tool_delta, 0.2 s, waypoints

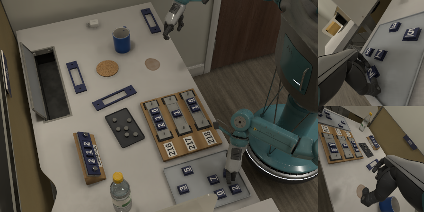R 61 1035 1180, 0 100 0, -65 0 -76, 35, tips 15 12 111, 15 82 112, 6 44 74. L 255 1224 645, 1 100 0, 15 0 99, 22, tips 16 -21 106, 16 -73 108, 6 -44 74. Base. Camera 1228, 0 79 62, 100 0 0

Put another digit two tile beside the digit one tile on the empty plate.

R500500500500500501499t500500500i500500500m500499499 L500500500500501499493t501495500i501505500m500500499 B501500500
